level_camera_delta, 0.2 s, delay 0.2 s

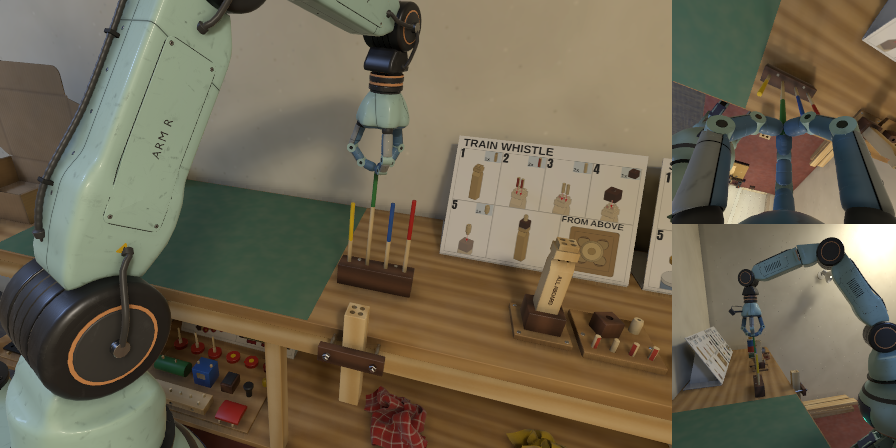R 90 265 731, 0 100 1, 93 1 -36, 3, tips 0 -11 132, 8 4 132, -8 5 133. Camera 525, 2 46 89, 100 -4 0

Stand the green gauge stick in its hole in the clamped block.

R492444454500500500509t500517486i477487475m523487475
